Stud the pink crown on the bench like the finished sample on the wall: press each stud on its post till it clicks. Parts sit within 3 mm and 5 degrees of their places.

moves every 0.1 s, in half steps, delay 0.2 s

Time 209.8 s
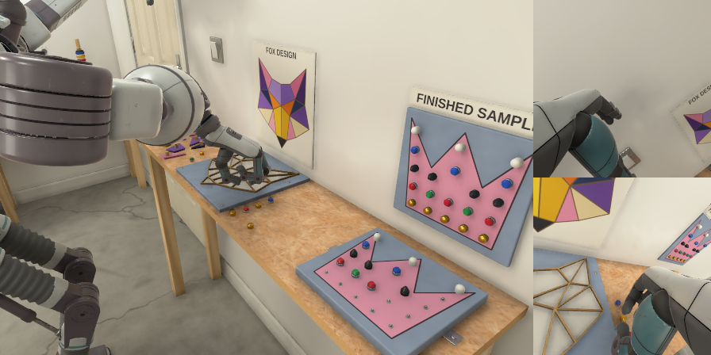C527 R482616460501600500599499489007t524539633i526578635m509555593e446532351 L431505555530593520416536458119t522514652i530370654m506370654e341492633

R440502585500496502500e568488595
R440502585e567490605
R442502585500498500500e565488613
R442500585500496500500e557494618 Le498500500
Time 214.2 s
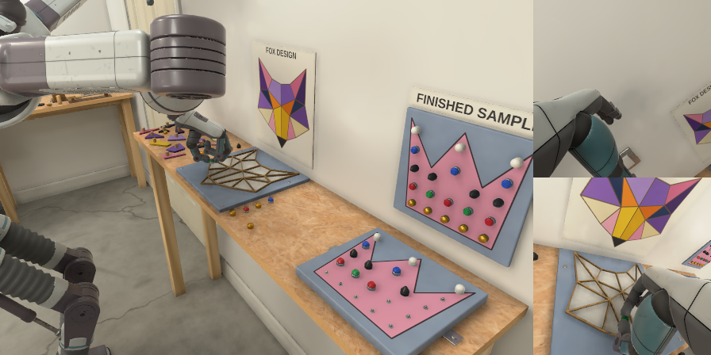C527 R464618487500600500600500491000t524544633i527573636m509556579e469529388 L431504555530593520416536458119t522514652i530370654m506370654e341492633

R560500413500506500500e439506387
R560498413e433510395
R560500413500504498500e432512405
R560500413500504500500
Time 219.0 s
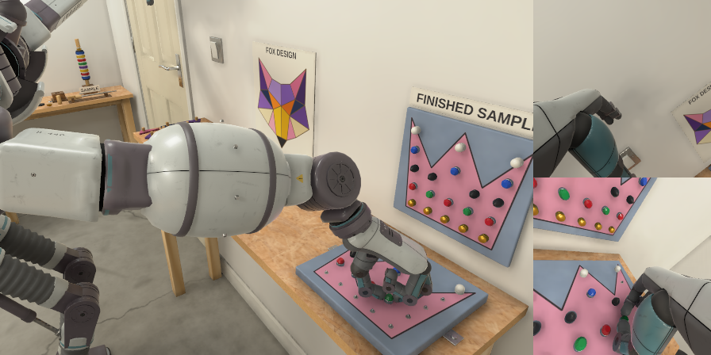C527 R551623362500600500596500471002t524543633i527574635m509556578e421540330 L431505555530593520416536458119t522514652i530370654m506370654e341492633

R500498500t500496500i499503499
Rt500497500
R500496500i500503500m500499503
R500492500m500499508
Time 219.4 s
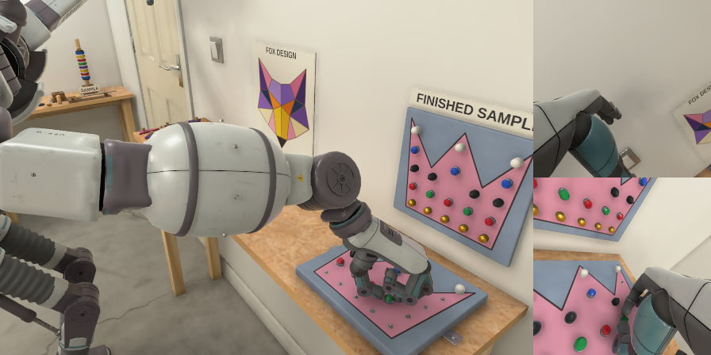C527 R551623362500600500596500471006t524539633i526577635m509556578e420540330 L431505555530593520416536458119t522514652i530370654m506370654e341492633

R500486500t500503500i500499500m499499514
R500484500t500506500i500495500
R500484498m500500506
R500490498i501496500
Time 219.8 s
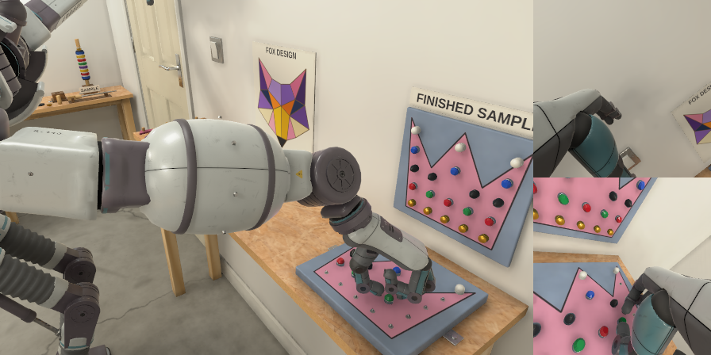C527 R551621362500600500596500471003t524542633i526576635m508554591e420540330 L431505555530593520416536458119t522514652i530370654m506370654e341492633

R500496498t500502500i501495500
R500500498t500502500
R500502498t500503500i500495500
R500504500t500504500i500495500
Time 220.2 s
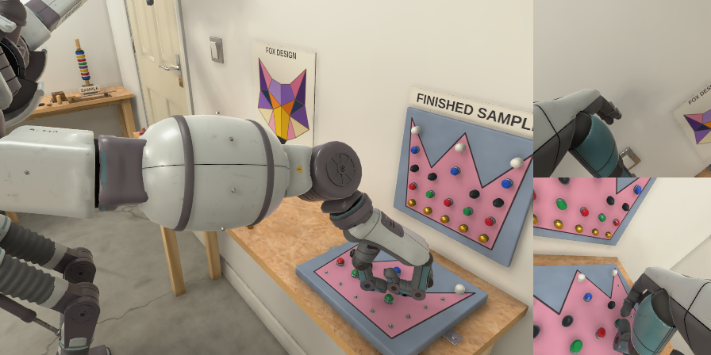C527 R551619362500600500596500471000t524545633i528570635m509554593e419540330 L431505555530593520416536458119t522514652i530370654m506370654e341492633

R500506500t500504500
R500510500t500504500
R500516500t500501499
R500522500t500501499i500497499m500500497
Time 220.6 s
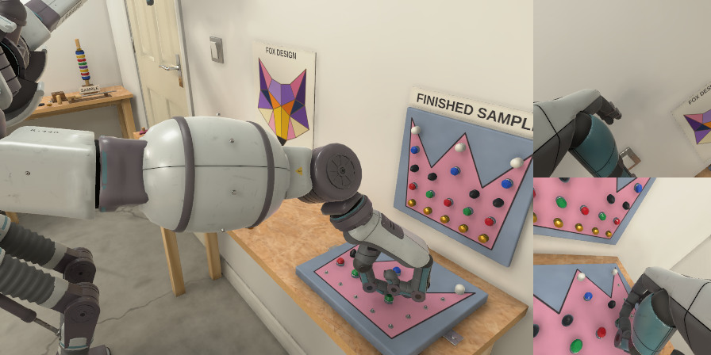C527 R551621362500600500596500471000t524549634i528566636m509554593e420540330 L431505555530593520416536458119t522514652i530370654m506370654e341492633

R498530500t501503499i501496499m500500496
R498536498500500502500t501506498i501494498
R498542498t501508497i501492497m500500496
R498542498m500500496
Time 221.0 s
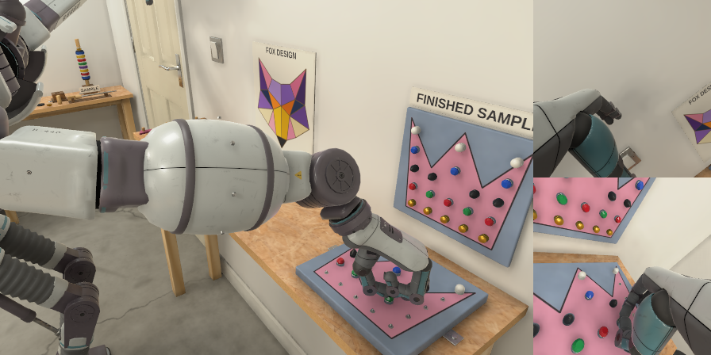C527 R551622362501600500596499470000t524550632i528565634m509554589e420540330 L430504556530593520416536458119t522514652i530370654m506370654e341492633

Rm500500496
Rm500500496
hold
R498538498t502507498m500500496
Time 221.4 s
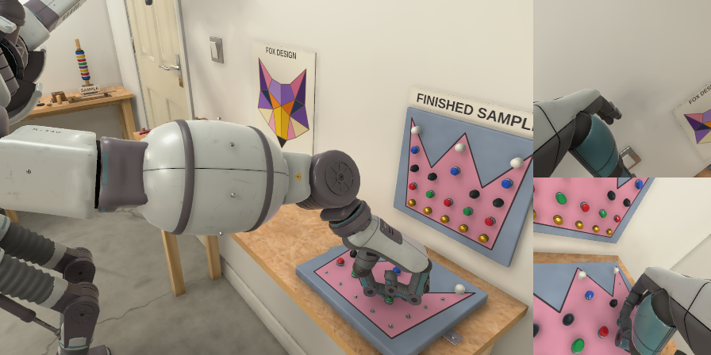C527 R551622362502600500595499470000t524550631i528565633m509554584e421540330 L430505556530593520416536458119t522514652i530370654m506370654e341492633

R498522498
R496502502
R485480515t501502499i500497499m500500502
R467464531t500495501i499506501m500500507
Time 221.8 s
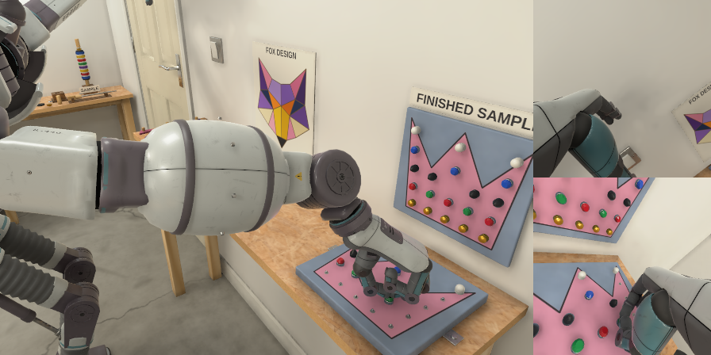C527 R551622362500600500596500470000t524550632i528565634m509554580e420540330 L431505555530593520416536458119t522514652i530370654m506370654e341492633

R446464552500498500500t500490501i498512501m500500508
R431480569500496500500t500490501i498512501
R427496577500496500500
R427502579500496502500m500500505e476508489
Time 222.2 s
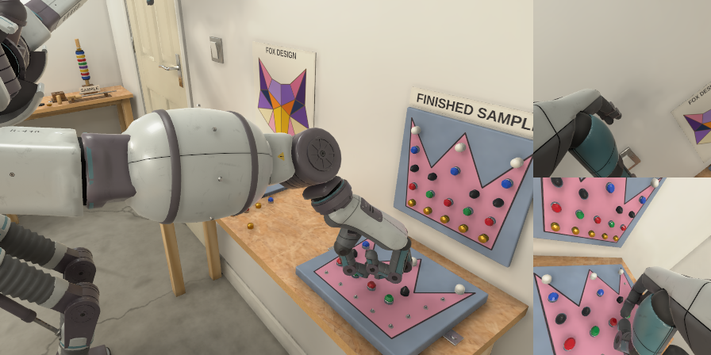C527 R540616372501600500596499472003t524542633i527575635m509554588e414540326 L431504555530593520416536458119t522514652i530370654m506370654e341492633

R427502579e480508493
R425500579502496502500e484506493
R423498579e488502495
R423502577500496502500e496502498
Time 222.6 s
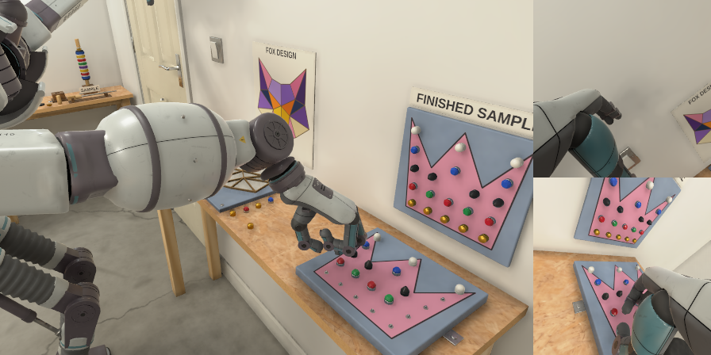C527 R524616389501600500597499474007t524539633i526578635m509554593e409542324 L431504555530593520416536458119t522514652i530370654m506370654e341492633

R425502579e502500500
R425502579500496502500e508500506
R427502577
R429504575
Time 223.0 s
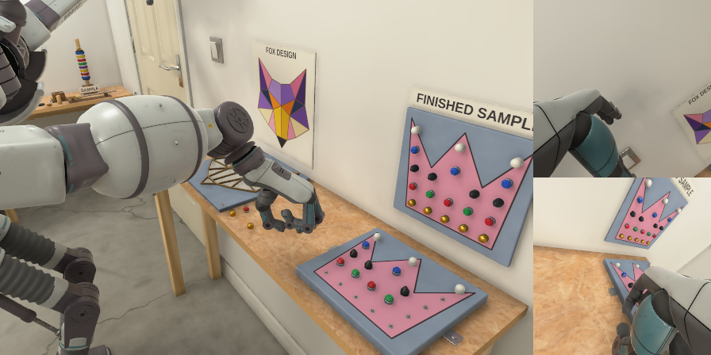C527 R507616406501600500597499477007t524539633i526578635m509554593e409542324 L431505555530593520416535458119t522514652i530370654m506370654e341492633

R435508567500498502500
R446508558500496502500
R460510544
R471510531
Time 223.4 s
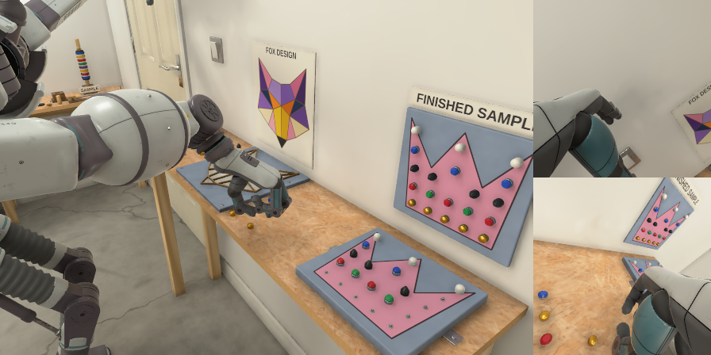C527 R493617421501600499598499478007t524539633i526578635m509554593e414541326 L431505555530593520416536458119t522514652i530370654m506370654e341492633

R485506515
R494502504
hold
hold
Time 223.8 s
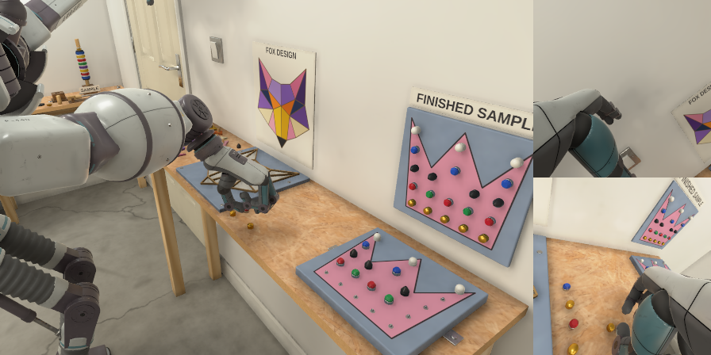C527 R489618425500600500598500479007t524539633i526578635m509554593e416541328 L431505555530593520416536458119t522514652i530370654m506370654e341492633

R502522506502498500500
R502542510
R500544508
R502534504
R500524500
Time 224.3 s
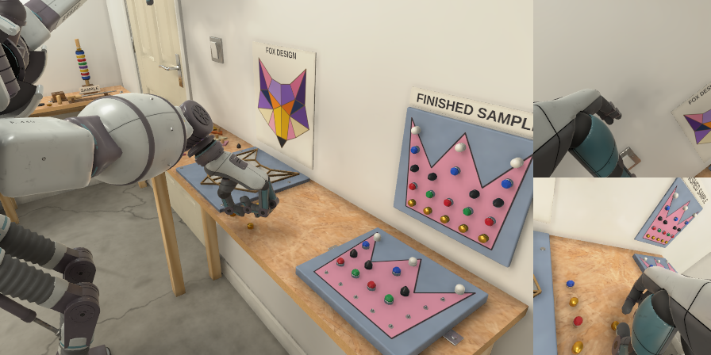C527 R489624427500600500598500480007t524539633i526578635m509554593e419541329 L431505555530593520416536458119t522514652i530370654m506370654e341492633

R498516498t500503500i500498500
R498508500t500507500i500495500
R500506500t500506500
Ri500495500
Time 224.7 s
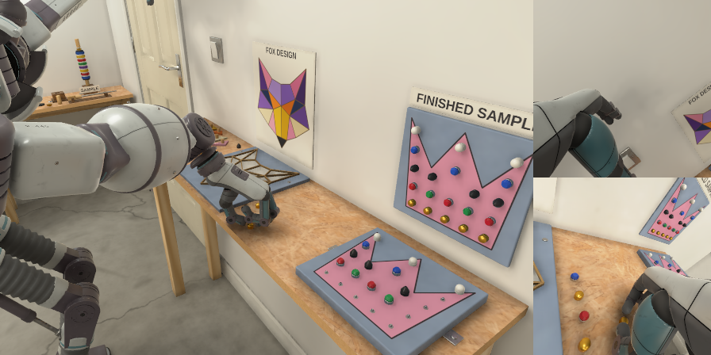C527 R489629427500600500598500479005t524540633i526577635m509554593e420541330 L431505555530593520416536458119t522514652i530370654m506370654e341492633

Rt500497500i500498500
Rt501501498i501497498m500500499
Rt501506496i501493496m500499496
R500498500t502510495i502491495
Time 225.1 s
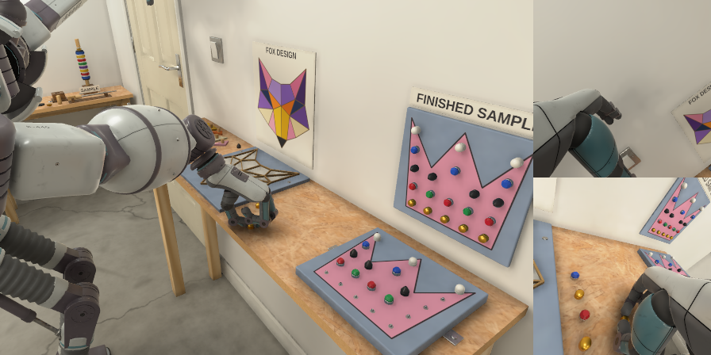C527 R489629427500600500598500479000t524543633i527573636m509554593e420541330 L431505555530593520416536458119t522514652i530370654m506370654e341492633

R500484502t501508497i501493497m500500496
R502470500t501506498i501495498m500500496
R511456487t500505499i500496499m500500496
R525450471i501496498m500500496
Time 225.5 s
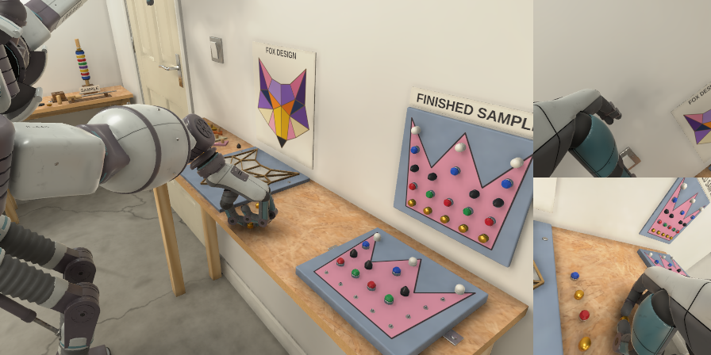C527 R489627427500600500598500480000t524543633i527573635m509554588e419541329 L431505555530593520416536458119t522514652i530370654m506370654e341492633

R542462448m500500496
R557480429t501504498m500500496e461510480 Le500500500
R567492419e461512482
R570496417t501505497i501494497m500501497e469506485
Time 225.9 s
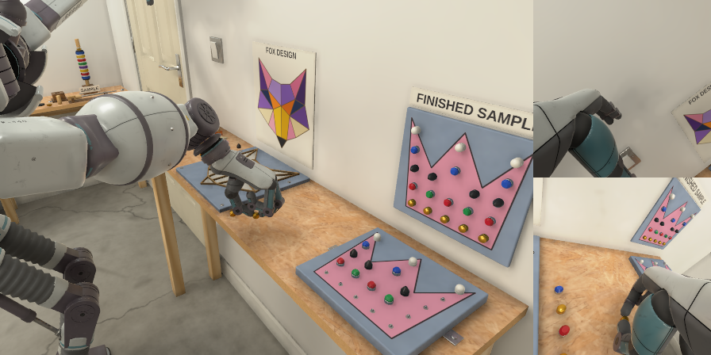C527 R496618419500600500598500479000t524544633i527573636m509554583e411541325 L431505555530593520416536458119t522514652i530370654m506370654e341492633

R570500415t501506497i501493497e478504491
R568500415t501507496i501492496m500501498e484502493
R567500419t501509496i501491495m500501499e490502496
R563500423t501510496e498502500
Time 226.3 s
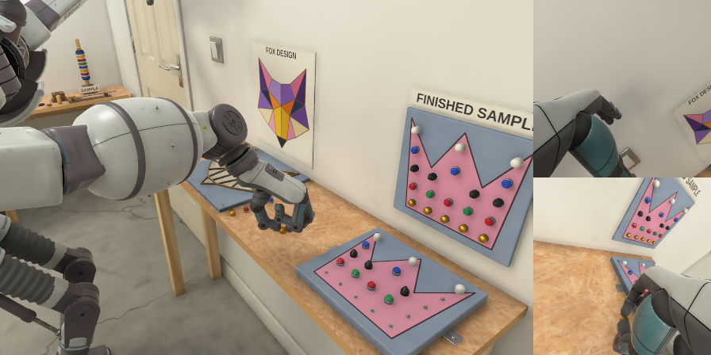C527 R511618400499600501598501480000t524543633i527573636m509555580e406542323 L431505555530593520416536458119t522514652i530370654m506370654e341492633

R553504436t501510495i502490494e504500502
R542512448t501511495i502489494e506500504
R529516467t502511495
R517516481
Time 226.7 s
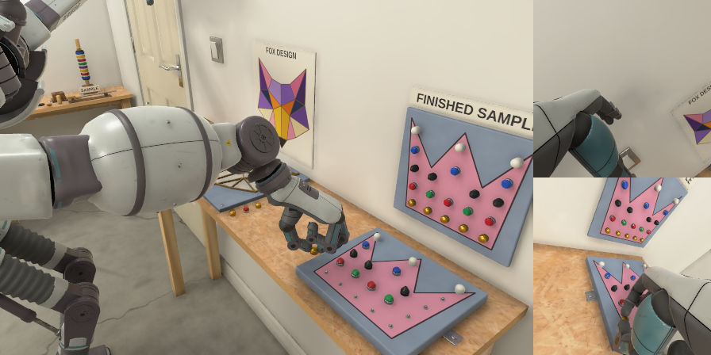C527 R524618385499600501598501480000t524544633i527573635m509556579e406542323 L431505555530593520416536458119t522514652i530370654m506370654e341492633

R506512492t502510496i502490495
R500504498t501506497i501494497
Rt501505498i501495498
hold
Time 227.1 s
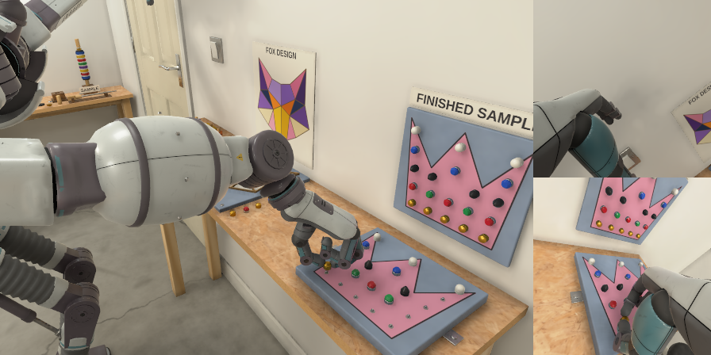C527 R527621381500600501598500479000t524544633i527573636m509556579e407542323 L431505555530593520416536458119t522514652i530370654m506370654e341492633

hold
R500506500
R500510500
R500512500
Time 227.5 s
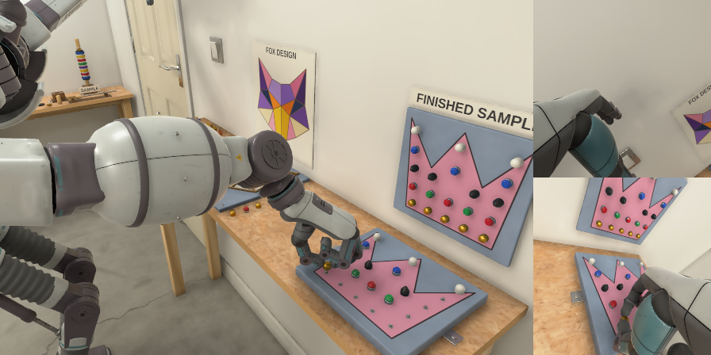C527 R527621381500600501598500479000t524544633i527573636m509556579e407542323 L431505555530593520416536458119t522514652i530370654m506370654e341492633

R500514500
R500510500
hold
Rt501506498i501493497
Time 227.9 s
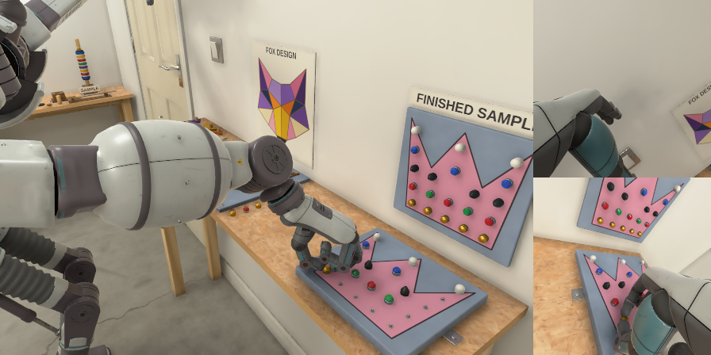C527 R527624381500600501598500479000t524543633i527573636m509556579e408542323 L431505555530593520416536458119t522514652i530370654m506370654e341492633

Rt501507497i501492496
Rt501506498i501494497
R500500500t500502499i500498499
R500498500t500499500i500501500
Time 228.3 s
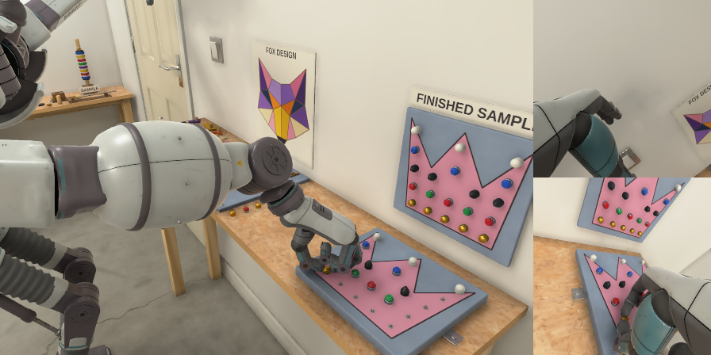C527 R527624381500600501598500479000t524543633i527572636m509556579e408542323 L431505555530593520416536458119t522514652i530370654m506370654e341492633

hold
Rt500498500i500502500
hold
Rt500497500i500504500m500500501
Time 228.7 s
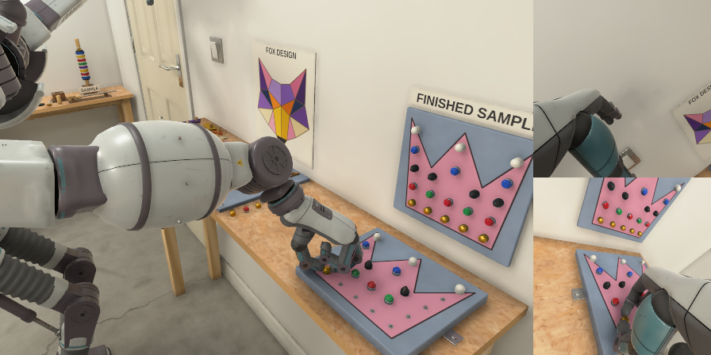C527 R527624381500600501598500479002t524542633i527574636m509556579e408542323 L431505555530593520416536458119t522514652i530370654m506370654e341492633

Rt500497500i499504500m500499506
R500498500t500497500m500498509
R500492500m500498509
R500484500t500503500i500497499m499500509
R500482500t500506500i501494499
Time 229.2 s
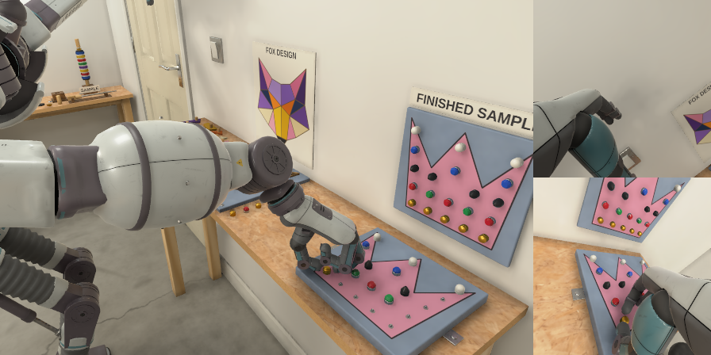C527 R527623381500600501598500479007t524539633i526578636m509554586e407542323 L431505555530593520416536458119t522514652i530370654m506370654e341492633

R500486498
R500490496i500495500
R500496496t500502500i500496500
Rt500502500i500496500
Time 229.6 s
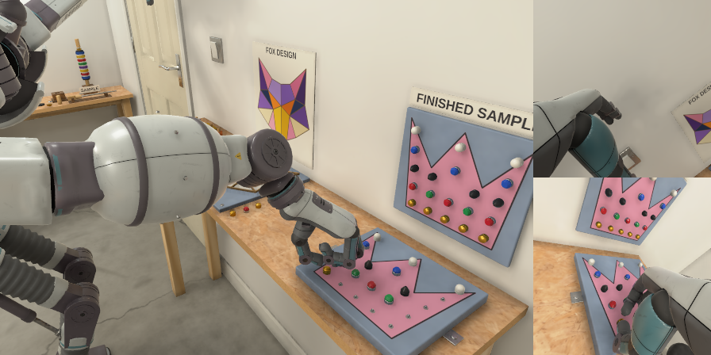C527 R527620381500600501598500480000t524544633i527573635m508554593e407542323 L431505555530593520416536458119t522514652i530370654m506370654e341492633

R500502498t500503500i500495500
R500504500498500500500t500504500i500495500
R500506500t500504500
R500510500t500504500i500498500
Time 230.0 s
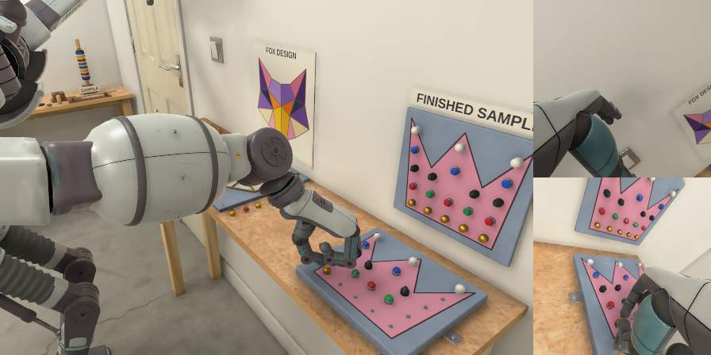C527 R527620380500600500598500479000t524546633i527568635m508554593e407542323 L431505555530593520416536458119t522514652i530370654m506370654e341492633

R500514500t500501499i500498499
R500520500t501501499i501497499m500500497
R498530500t501503498i501496498
R498538498500500502500t501506498i501494498m501500496
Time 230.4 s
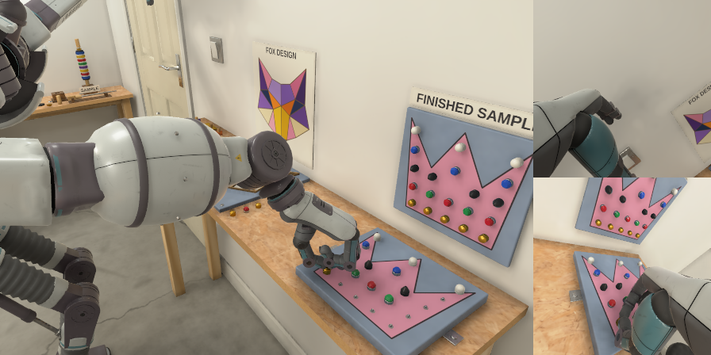C527 R527621380501600500598499479000t524549633i528566635m508554593e407542323 L431505555530593520416536458119t522514652i530370654m506370654e341492633

R500542498t502508497i501492497m501500496
R500542498m500500496
Rm500500496
Rt502508499i501493499m500500496
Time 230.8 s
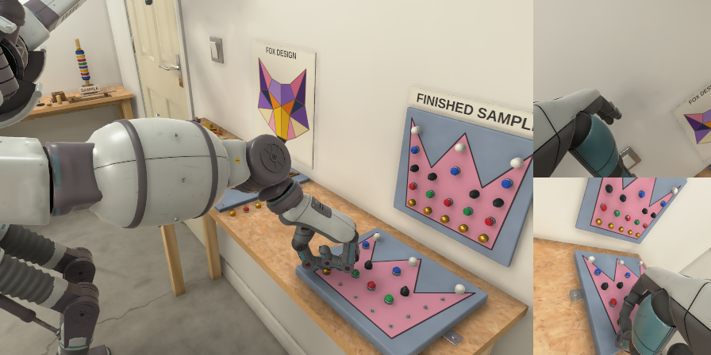C527 R527622381501600500598499479000t523549630i528564632m509554588e408542323 L430504556530593520416536458119t522514652i530370654m506370654e341492633

hold
R500536498m500500496
R500520498
R498500500i501494499
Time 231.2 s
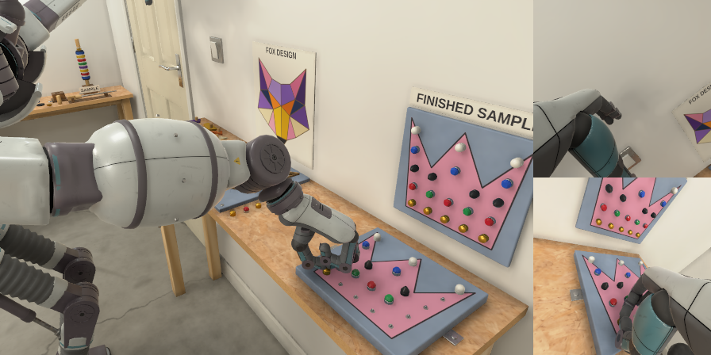C527 R527623381501600500598499479000t523549630i528564632m509554583e408542323 L430504556530593520416536458119t522514652i530370654m506370654e341492633

R494474510t501500504i499502505m500500501
R489450528500502500500t498484513i496519512m500500507e496504500
R479450559500504500500t496469515i495531513m500500511e510504506
R470470587500504502500t496471512i495532511m500500509
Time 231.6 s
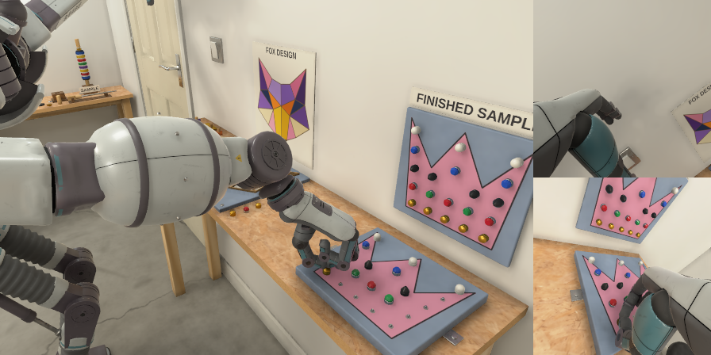C527 R527619382500600500598500479000t523548634i528566637m509554582e407542323 L432505555530593520416535458119t522514652i530370654m506370654e341492633

R466490600t498481505m500501505
R466500602500504502500
R466504602500506504500
R466502602t500498500
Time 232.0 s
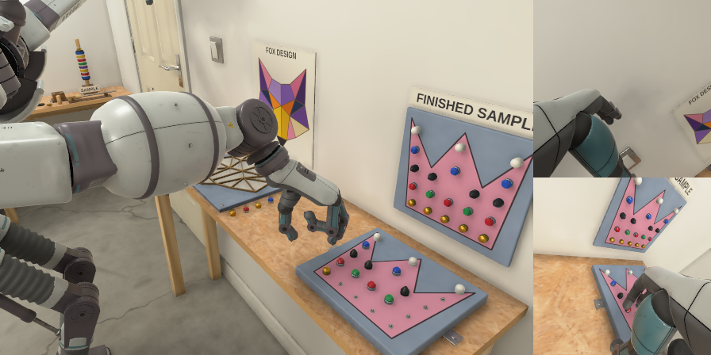C527 R520613401500600500597501476040t519517649i522600651m509554592e414541326 L431505555530593520416536458119t522514652i530370654m506370654e341492633

R464500602500504502500
R464500602502504502500
R464500602502504504500t501499500e570484549
R464502602500504504500t502499500e575480559
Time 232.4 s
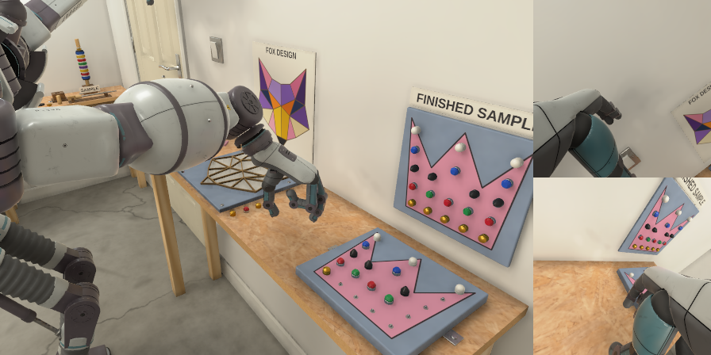C527 R512613423498600501596502473043t519515649i522601651m509555592e427539334 L431505555530593520416536458119t522514652i530370654m506370654e341492633

R466500602500504502500e575482565
R464502602500504502500e573484567
R464500600500504502500
R464500602500504502500
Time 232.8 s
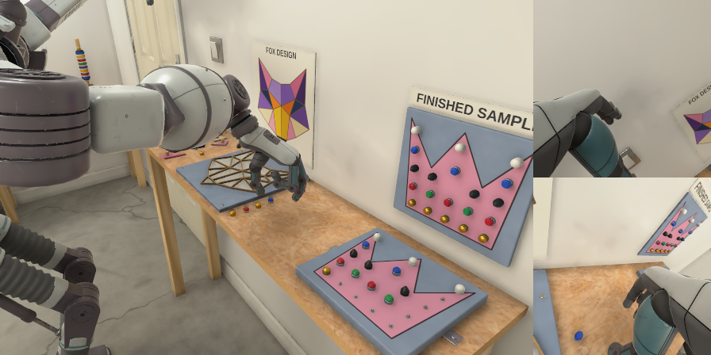C527 R504613445497600502595504469043t521514649i522601651m509555592e443535348 L431505555530593520416536458119t522514652i530370654m506370654e341492633

R464502602502504504500
R464502602502504504500e564488589
R466500602500504502500e564486599
R466500602500504502500e558492602
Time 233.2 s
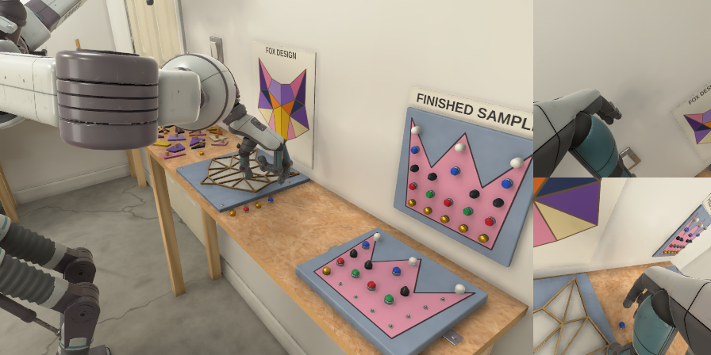C527 R496614467495600502594505466043t521514649i522601651m509555592e458533367 L431505555530593520416536458119t522514652i530370654m506370654e341491633

R462502600500504502500e553498606
R466494604502504502500e545492608
R462504600500504504500e541504608
R466498602502504502500e535498609
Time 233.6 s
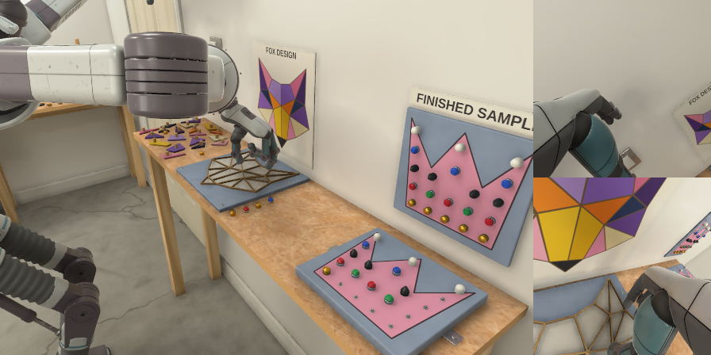C527 R488614490494600503593506463043t521514649i522601651m509555592e470532390 L431505555530593520416535458119t522514652i530370654m506370654e341492633

R462508600500504502500e529510613
R466496602500504500500e523504611
R466500602502504502500e517504609
R464506600502504502500e511510610
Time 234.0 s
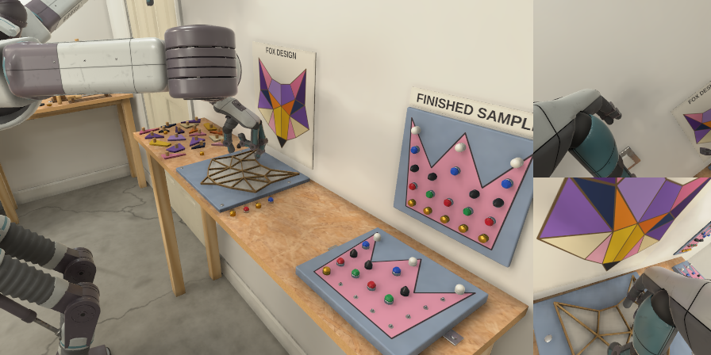C527 R481613512493600503591508460043t521514649i522601651m509555592e477532414 L431504555530593520416536458119t522514652i530370654m506370654e341491633

R466498600502504502500e505506608
R464502596500504502500e500510602
R470504585500504502500e496512592
R475504573e493510578
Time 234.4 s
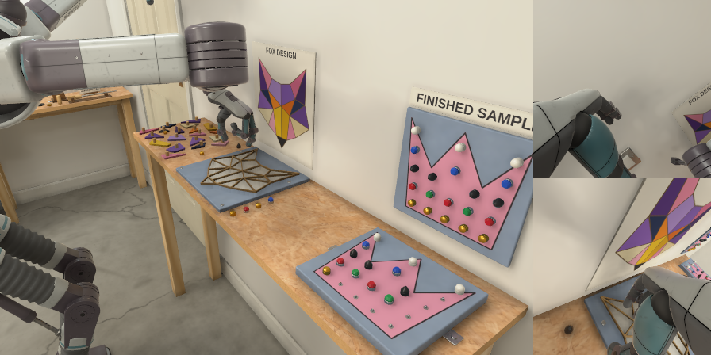C527 R473614534491600504590510457043t521514649i522601651m509555592e478534438 L431505555530593520416535458119t522514652i530370654m506370654e341492633

R480508555502502500500e493510560
R486506539502502500500
R493502520
hold
